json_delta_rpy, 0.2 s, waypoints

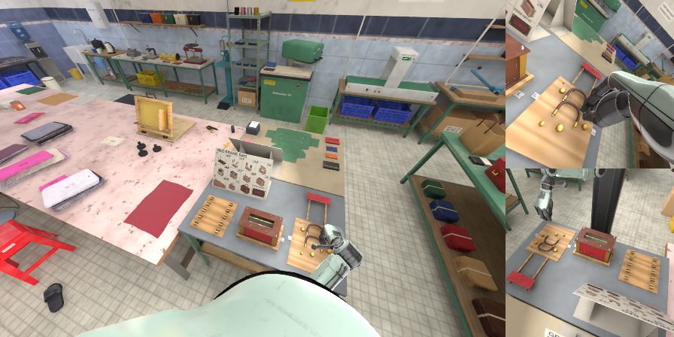R 533 -163 166, 1 0 -100, 100 6 1, 0, tips 20 49 148, 31 61 150, 8 61 150, -13 49 73. Base. Head 23 46. Camera 104 32 1011, 64 27 -72, 39 -92 0

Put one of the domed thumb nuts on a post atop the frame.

{"arm": {"position": {"x": -76.2, "y": 0.3, "z": -50.0}, "rotation": {"roll": 0.4, "pitch": 0.4, "yaw": 0.6}, "thumb": {"thumb_x": 0.3, "thumb_y": 3.9, "thumb_z": -0.9}, "index": {"index_x": -1.3, "index_y": -2.1, "index_z": -0.8}, "middle": {"middle_x": -0.2, "middle_y": -1.6, "middle_z": -0.8}, "ring": {"ring_x": 0.0, "ring_y": 0.0, "ring_z": -0.1}}, "base": {"forward": -0.8, "left": 0.0, "turn_left": 0.0}, "head": {"pan": -0.5, "tilt": 0.0}}
